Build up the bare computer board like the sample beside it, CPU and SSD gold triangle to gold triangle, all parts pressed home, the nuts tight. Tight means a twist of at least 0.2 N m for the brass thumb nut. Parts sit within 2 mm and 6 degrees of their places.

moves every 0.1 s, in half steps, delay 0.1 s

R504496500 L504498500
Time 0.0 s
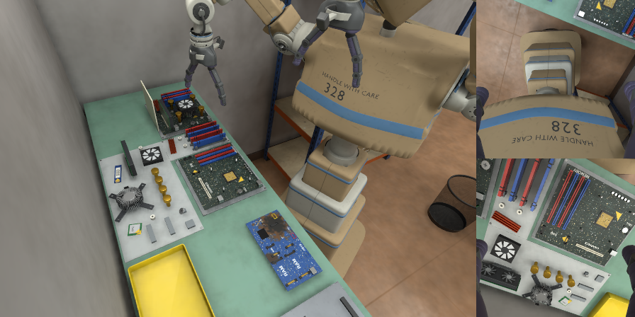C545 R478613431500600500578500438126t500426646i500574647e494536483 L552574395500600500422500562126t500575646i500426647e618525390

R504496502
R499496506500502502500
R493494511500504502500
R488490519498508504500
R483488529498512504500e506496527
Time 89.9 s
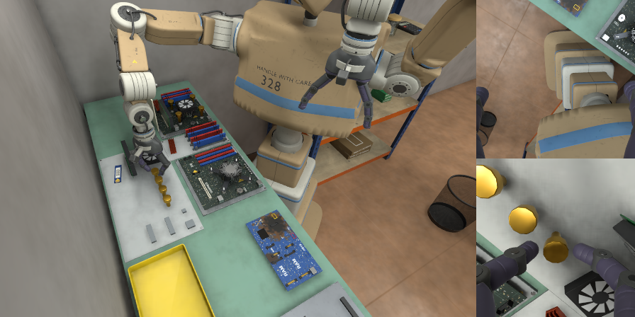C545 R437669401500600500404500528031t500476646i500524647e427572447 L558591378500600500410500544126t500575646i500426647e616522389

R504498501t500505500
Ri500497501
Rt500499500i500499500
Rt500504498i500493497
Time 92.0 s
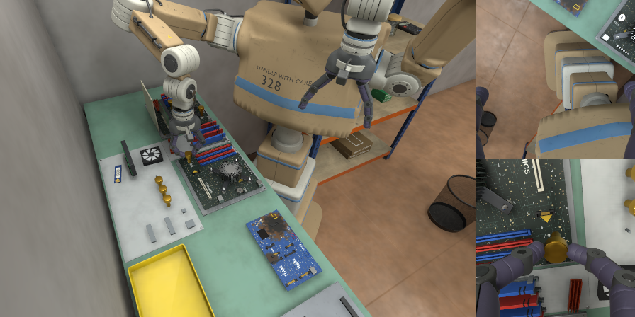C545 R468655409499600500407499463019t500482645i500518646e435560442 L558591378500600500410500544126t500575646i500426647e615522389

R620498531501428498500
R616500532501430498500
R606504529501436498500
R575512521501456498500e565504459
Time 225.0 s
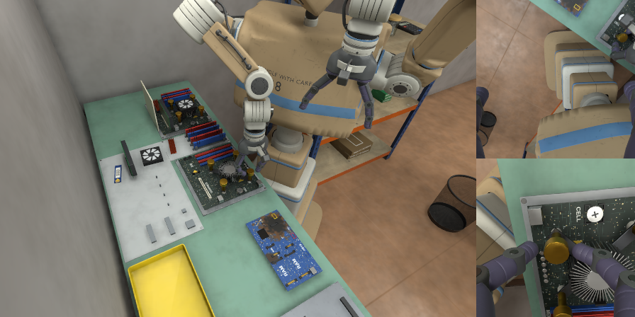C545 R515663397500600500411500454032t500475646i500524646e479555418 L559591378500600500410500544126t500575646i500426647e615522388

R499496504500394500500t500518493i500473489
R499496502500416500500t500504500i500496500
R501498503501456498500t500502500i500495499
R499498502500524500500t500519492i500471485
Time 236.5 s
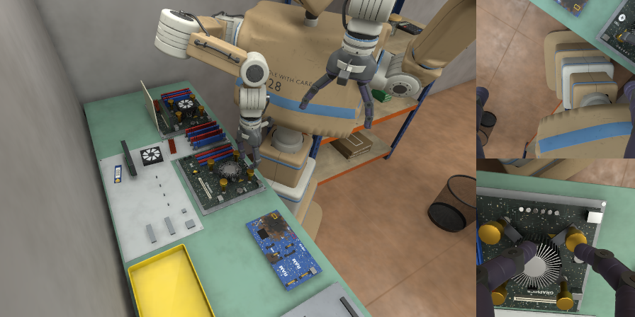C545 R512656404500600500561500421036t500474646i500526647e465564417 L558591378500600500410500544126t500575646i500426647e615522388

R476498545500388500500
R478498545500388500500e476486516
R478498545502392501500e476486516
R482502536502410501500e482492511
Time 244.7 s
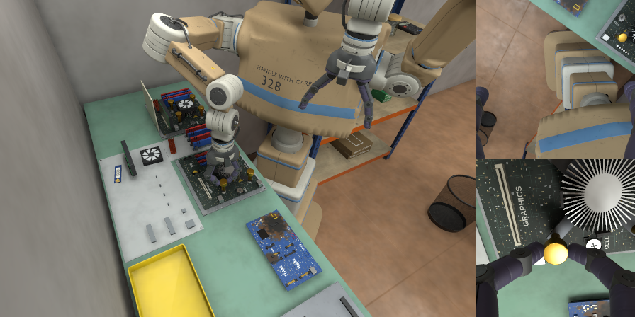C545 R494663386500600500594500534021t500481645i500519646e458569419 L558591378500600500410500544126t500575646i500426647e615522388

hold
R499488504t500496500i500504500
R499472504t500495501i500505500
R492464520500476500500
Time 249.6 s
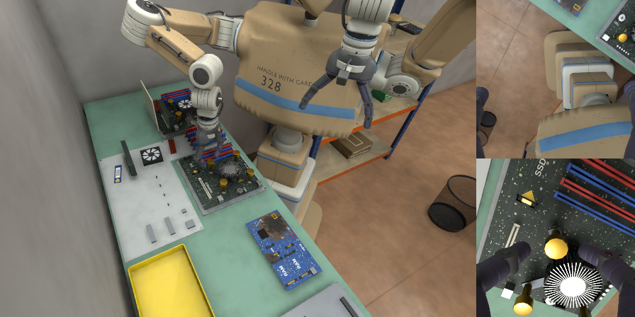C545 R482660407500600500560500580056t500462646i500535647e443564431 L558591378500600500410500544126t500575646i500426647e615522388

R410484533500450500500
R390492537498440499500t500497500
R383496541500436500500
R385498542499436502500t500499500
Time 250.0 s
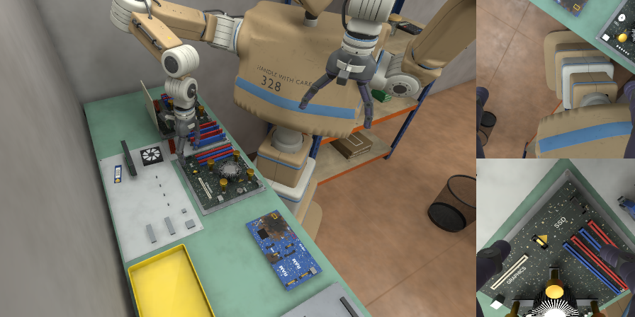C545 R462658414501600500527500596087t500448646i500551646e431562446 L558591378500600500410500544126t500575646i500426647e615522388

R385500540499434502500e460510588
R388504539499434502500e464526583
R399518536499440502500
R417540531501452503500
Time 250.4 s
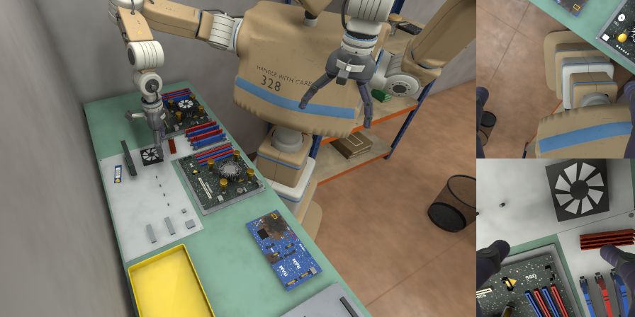C545 R438659422502600500481501598088t500447646i500551646e421566466 L558591378500600500410500544126t500575646i500426647e615522388

R439550521501464504500e485542521
R469546511499480504500e489542507
R492532506e497526497
R502514501
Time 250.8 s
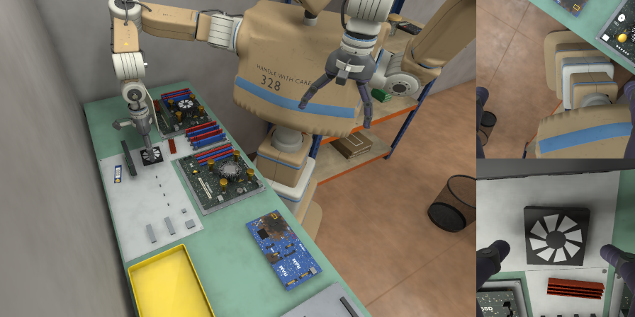C545 R427669426501600500461500592088t500447646i500551646e418574473 L558591378500600500410500544126t500575646i500426647e616522388

hold
hold
hold
R501496503
R501498503
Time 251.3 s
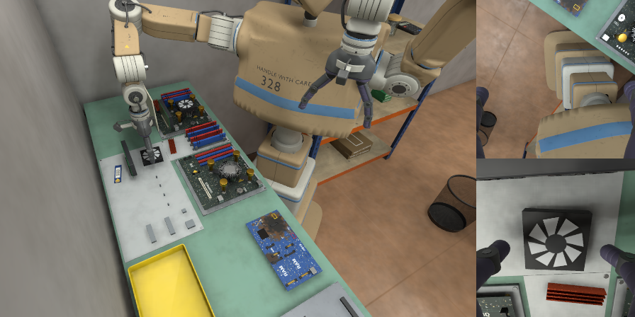C545 R427670426500600500461500592088t500447646i500551646e418575472 L558591378500600500410500544126t500575646i500426647e615522389

R504506501
R506514502
R504518501e498520493
R502518501500500500500t500507500i500494500e497524495
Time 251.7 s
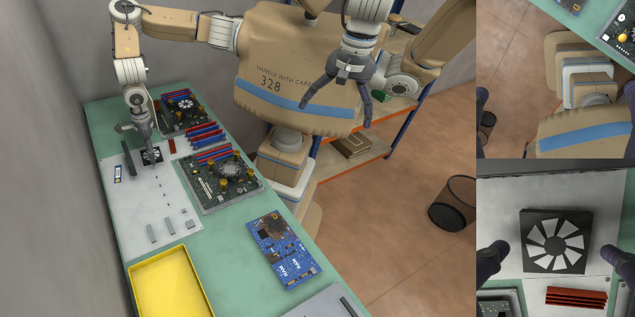C545 R427673426500600500461500592088t500447646i500551646e418576472 L558591378500600500410500544126t500575646i500426647e615522389

R502510501t500513500i500487500
hold
R504496501i500489500
Rt500492500i500499500
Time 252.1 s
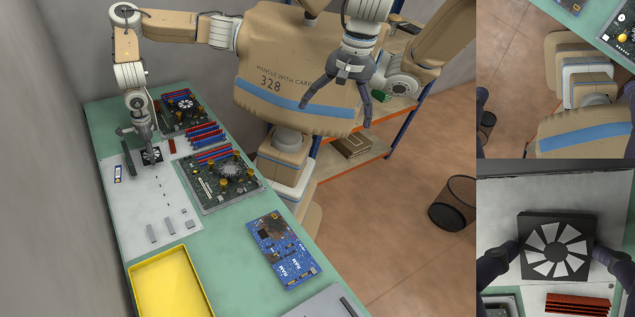C545 R427675426500600500461500592067t500458646i500542646e417579472 L558591378500600500410500544126t500575646i500426647e615522388

Rt500512498i500472494
Rt500534491i500449480
Rt500550481i500437462
Ri500439463
Rt500549481i500438463
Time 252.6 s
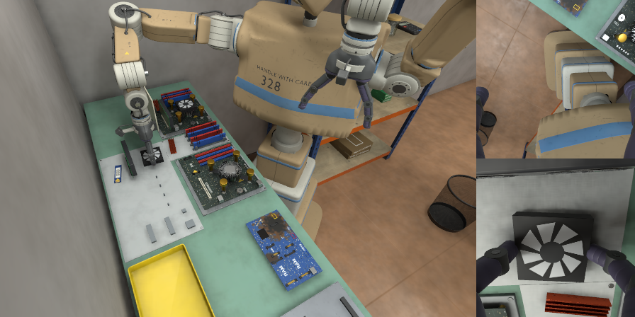C545 R427675426500600500461500592063t500457646i500536646e417579472 L558591378500600500410500544126t500575646i500426647e615522388

Rt500546484i500440467
Rt500544485i500441469
Rt500542487i500443472
Rt500541487i500444473
Rt500540488i500445474
hold
R504496499
Rt500539488i500446475
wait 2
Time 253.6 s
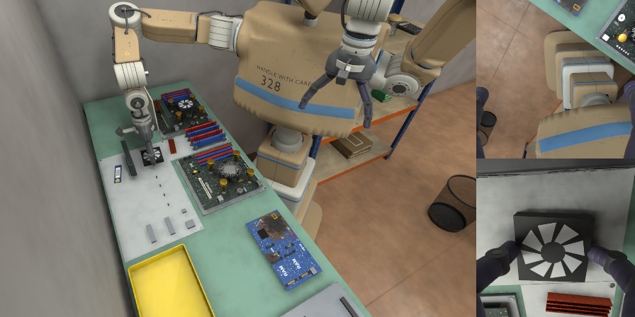C545 R427675426500600500461500592063t500458645i500537646e417579471 L558591378500600500410500544126t500575646i500426647e615522388

R502480501
R504460501
R513434498
R528416492
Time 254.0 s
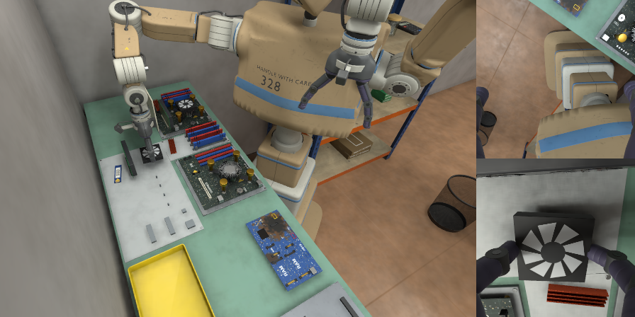C545 R427670426500600500461500592063t500458645i500537646e417578473 L558591378500600500410500544126t500575646i500426647e615522388

R553420483502498501500
R579438474502496501500e521446452
R600462468502496501500e527450433
R613482466501496498500e536462419
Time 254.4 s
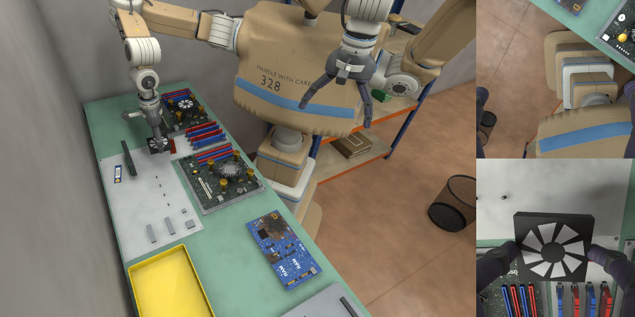C545 R440655421499600500459500591063t500458645i500537646e420569469 L558591378500600500410500544126t500575646i500426647e615522388

R618494465501494498500e540480410
R616498465e548486406
R620498464501496498500
R620498464501494498500
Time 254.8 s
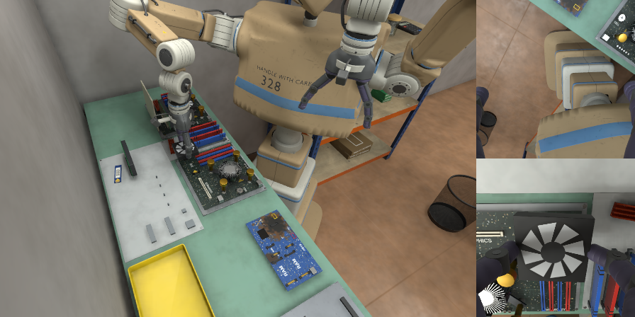C545 R464654413499600500456499590063t500458645i500537646e429562450 L558591378500600500410500544126t500575646i500426647e615522388

R618498463
R614498464499496497500
R606500468499496497500
R589508475498496499500e571502447
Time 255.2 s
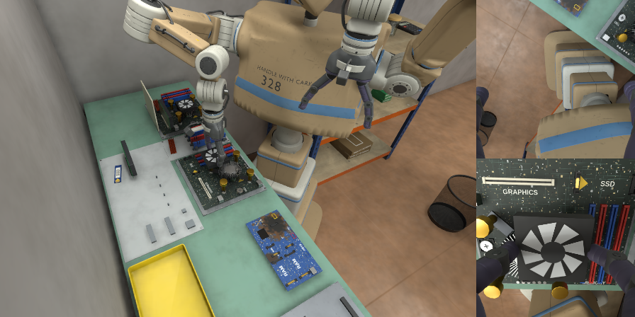C545 R489655405500600501453499588063t500458645i500537646e445561431 L558591378500600500410500544126t500575646i500426647e615522388

R557518484
R527526494
R509518499
hold
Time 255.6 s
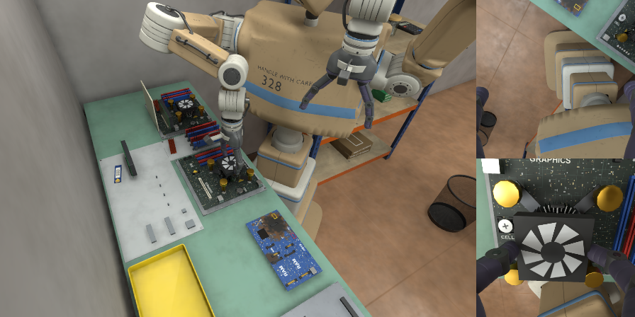C545 R499659402499600500452499588063t500458645i500537646e456564422 L559591378500600500410500544126t500575646i500426647e615522388

R499498502
hold
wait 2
R499498504
R497498503
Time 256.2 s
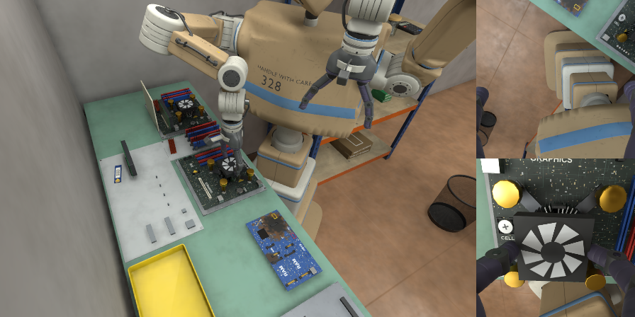C545 R499660402500600500452500588063t500458645i500537646e456564421 L558591378500600500410500544126t500575646i500426647e615522388

hold
hold
hold
R499498504
hold
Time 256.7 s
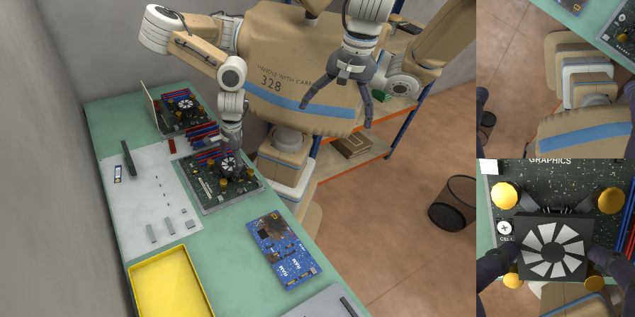C545 R499660402500600500452500588063t500458645i500537646e456564422 L558591378500600500410500544126t500575646i500426647e615522388

R498500506501498498500
R498502506
R497504503
R499506502
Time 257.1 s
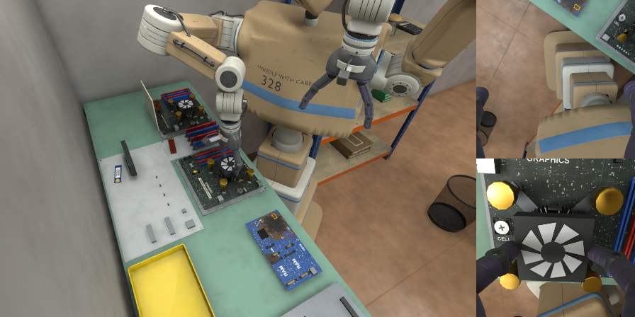C545 R498660403501600500451500587063t500458645i500537646e455565422 L558591378500600500410500544126t500575646i500426647e615522388

R501508503
R501508503
hold
hold
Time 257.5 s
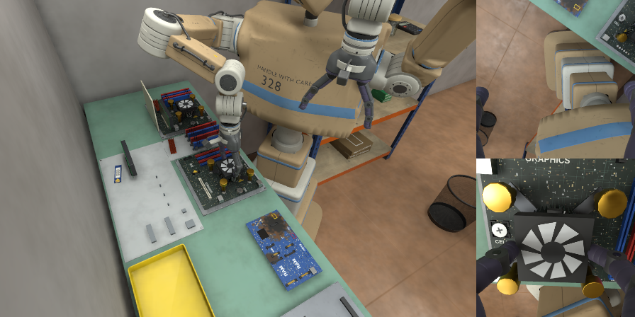C545 R498662403501600500451500587063t500458645i500537646e455566421 L558591378500600500410500544126t500575646i500426647e615522388

hold
Rt500521497i500470492
Rt500501500i500499500
R499496502t500498500i500502500
Rt500496500i500503500
Rt500494500i500508500
Rt500494500i500509500
Rt500499500i500506500
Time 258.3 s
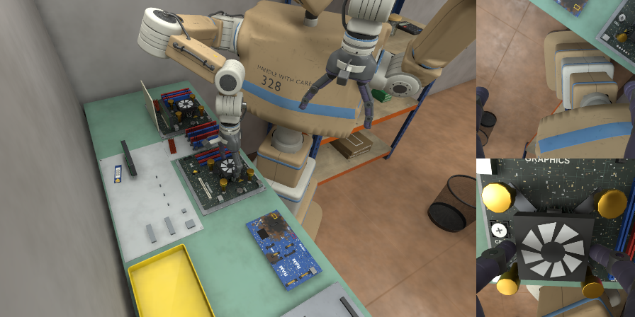C545 R498662403501600500451500587072t500453646i500541646e455566421 L558591378500600500410500544126t500575646i500426647e615522388

hold
R501492503
R501484503
R502480501
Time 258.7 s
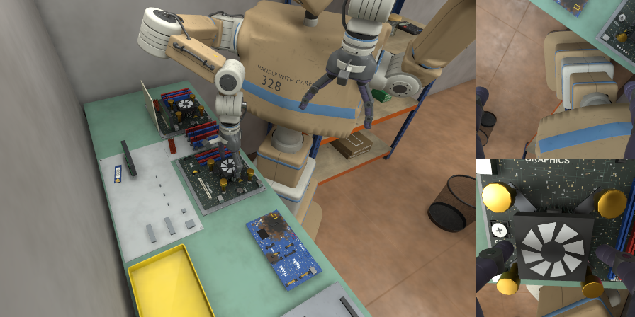C545 R498662403501600500451500587079t500452646i500547646e455566422 L558591378500600500410500544126t500575646i500426647e615522388

R503484499
R505490497
hold
R501496503
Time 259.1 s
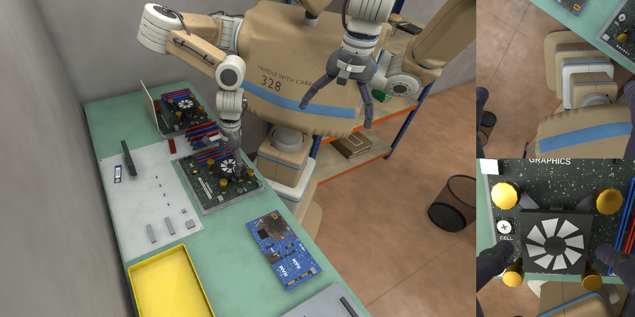C545 R499659402501600500451500587079t500452646i500547646e455564422 L558591378500600500410500544126t500575646i500426647e615522388

hold
hold
R499496502t500513500i500487500
hold
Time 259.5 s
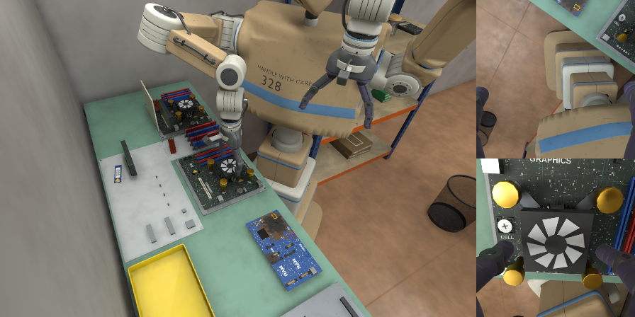C545 R499659402501600500451500587079t500452646i500547646e455564422 L558591378500600500410500544126t500575646i500426647e615522388

R502496501t500512500i500487500
R501496503t500504500i500492500
Rt500520495i500471492
Rt500507499i500490498
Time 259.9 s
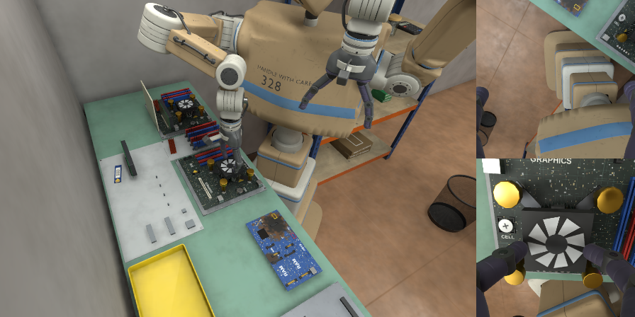C545 R499658402501600500451500587052t500465646i500533646e455564422 L558591378500600500410500544126t500575646i500426647e615522388

Rt500522493i500471489
Rt500492503i500513504
hold
hold
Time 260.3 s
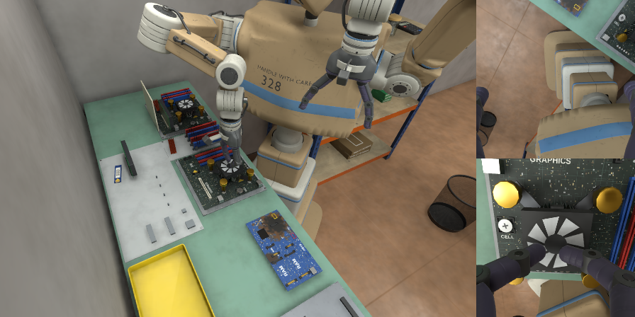C545 R499658402501600500451500587012t500482642i500511641e455564422 L558591378500600500410500544126t500575646i500426647e615522388

R501506503
R501516503
R499520502
R499524502t500499500
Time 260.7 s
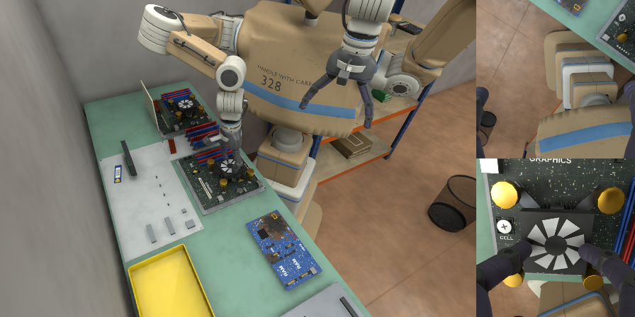C545 R499659402501600500451500587044t500469646i500530646e455565422 L558591378500600500410500544126t500575646i500426647e615522388

R499524502i500501501
R500498500500500500500t500497501i500502502
hold
R499500502i500502502
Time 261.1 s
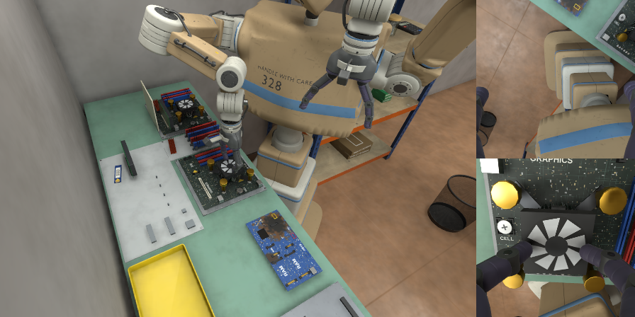C545 R499660402501600500451500587046t500469646i500531646e455565422 L558591378500600500410500545126t500575646i500426647e615522388

hold
Rt500501500i500501501
Ri500500501
R501492503t500505499i500494499
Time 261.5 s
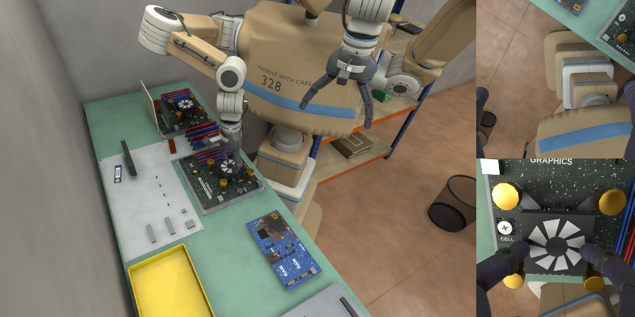C545 R499660402500600500451500587047t500467646i500531646e455565422 L558591378500600500410500544126t500575646i500426647e615522388

R501478503t500517495i500476493
R473468506498514499500t500529490i500460483
R429466512500536500500t500498501i500504501
R399476517500552500500i500518506
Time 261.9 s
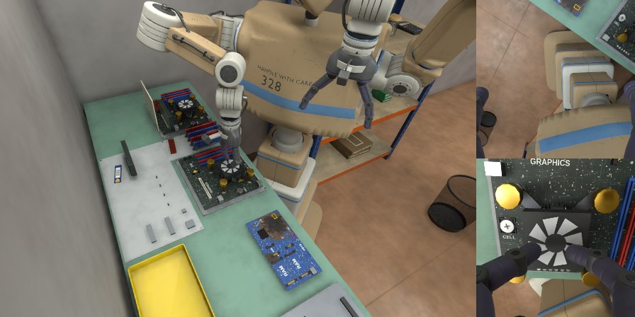C545 R497656402501600500454501589009t500484642i500510641e453563424 L559591378500600500410500544126t500575646i500426647e615522388

R387488520500560500500
R383496518500562500500
R383498518502562501500e436508572
R383500520502562501500e443508575
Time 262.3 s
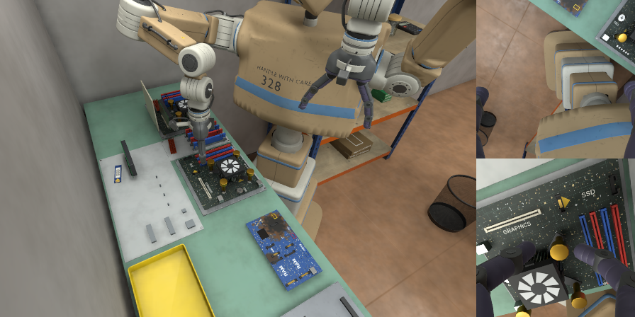C545 R474653405501600499494501600038t500472646i500526646e436563438 L558591378500600500410500544126t500575646i500426647e615522388

R385498519499560502500e456510568
R385498519499560502500e468500563
R386498517501560503500e477496554
R386496515499560502500
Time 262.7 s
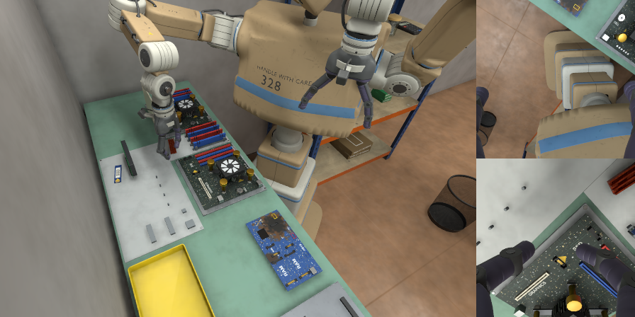C545 R449654409501600500538500592039t500472646i500527646e426564454 L558591378500600500410500544126t500575646i500426647e616522388

R386496517499562502500
R388500518501560503500
R392502517501558503500
R421508511499542502500
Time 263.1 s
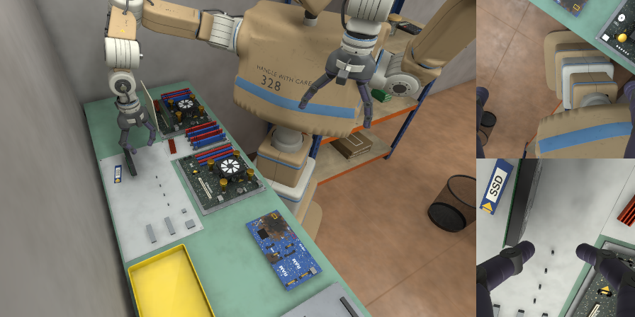C545 R424654413501600500575499566039t500472646i500528646e421567464 L558591378500600500410500544126t500575646i500426647e615522388

R451516508499526502500
R480514504501512503500
R496506501
R503498499499500502500
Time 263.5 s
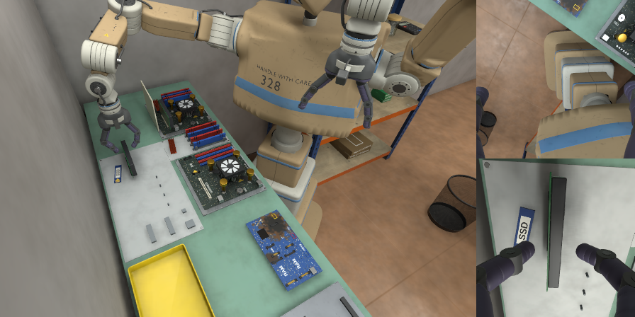C545 R411657415501600500588499548039t500472646i500528646e420570465 L558591378500600500410500544126t500575646i500426647e616522388

hold
hold
R504504501
R506514500499500502500
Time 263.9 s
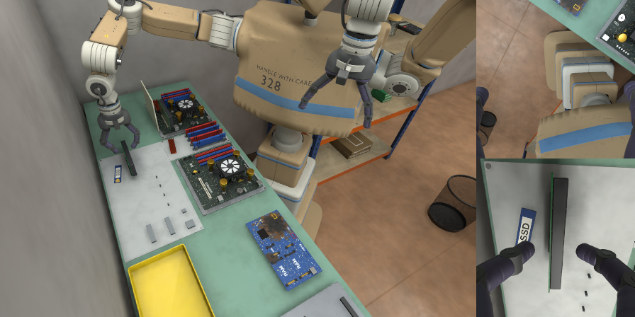C545 R411657415501600500588500548039t500472646i500528646e420570465 L558591378500600500410500544126t500575646i500426647e616522388

R506522500
R504528501
R502528501
R502524501t500501500i500499500
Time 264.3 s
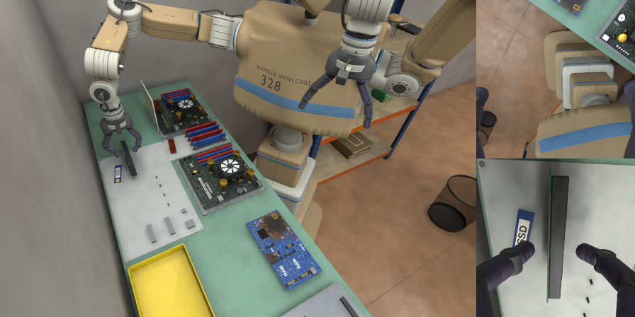C545 R412662414500600500588500548039t500472646i500528646e420572464 L558591378500600500410500544126t500575646i500426647e616522388

R501514503t500505500i500495500
R504504501
R504498501t500505500i500495500
Rt500505500i500495500
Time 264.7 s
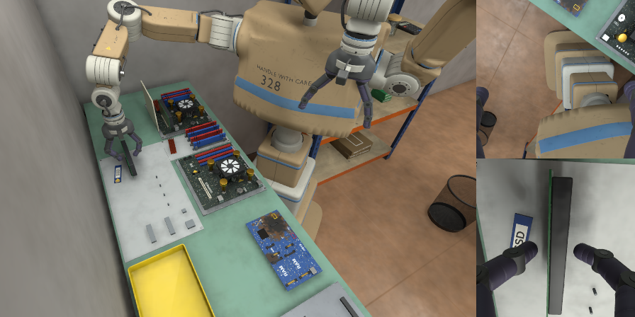C545 R411666414500600499588500548032t500475646i500524646e419574464 L558591378500600500410500544126t500575646i500426647e616522388

Rt500505500i500495500
Rt500505500i500495500
Rt500505500i500495500
Rt500504500i500495500
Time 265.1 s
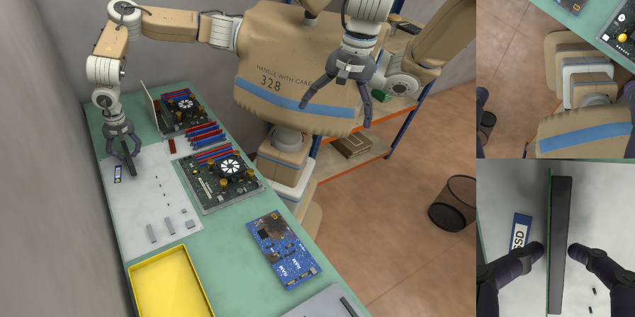C545 R412666414500600499588500548021t500481646i500519646e420574464 L558591378500600500410500544126t500575646i500426647e616522388

Rt500504500i500495500
Rt500505500i500495500
Rt500509496i500486494
Rt500525486i500463477
Rt500538472i500449454
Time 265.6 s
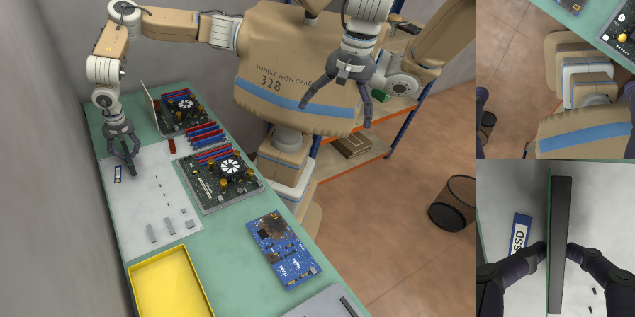C545 R412666414500600499588500548012t500486646i500514647e419574464 L558591378500600500410500544126t500575646i500426647e616522388

Rt500540469i500447449
Ri500446450
Rt500539471
Rt500538471i500446449
